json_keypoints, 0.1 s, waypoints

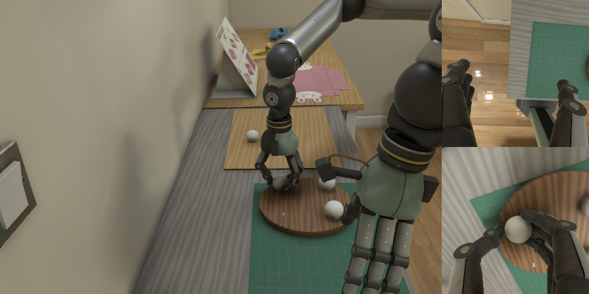R 582 -116 47, 1 0 -100, -97 23 -1, 35, tips 0 -22 144, 23 17 145, 0 30 147, -23 17 145. L 485 346 221, 26 -1 -97, 0 -100 1, 126, tips 0 76 145, 23 -74 147, 0 -74 147, -23 -74 147. Base. Camera 599 802 617, 12 -88 -45, -99 -10 -7
{"right": {"points": [581.5, -116.1, 167.4, 608.9, -121.9, 47.6, 555.7, -109.6, 47.3], "thumb": [0.0, -22.4, 144.2], "index": [23.0, 16.8, 145.1], "middle": [0.0, 29.9, 147.0], "ring": [-23.0, 17.1, 145.3]}, "left": {"points": [453.8, 347.2, 336.9, 484.7, 272.8, 221.8, 485.3, 418.9, 220.3], "thumb": [0.0, 75.7, 144.9], "index": [23.0, -74.0, 146.6], "middle": [0.0, -74.0, 146.6], "ring": [-23.0, -74.0, 146.6]}, "base": [0.0, 0.0, 0.000]}

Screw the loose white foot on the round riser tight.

{"right": {"points": [578.6, -117.1, 168.3, 586.7, -136.4, 48.3, 571.6, -98.3, 48.2], "thumb": [0.0, -0.4, 135.2], "index": [23.0, 10.8, 143.1], "middle": [0.0, 8.9, 140.9], "ring": [-23.0, 8.0, 141.5]}, "left": {"points": [454.4, 346.9, 337.2, 484.6, 272.7, 221.8, 485.1, 418.8, 220.5]}, "base": [-0.5, -0.4, 0.000]}
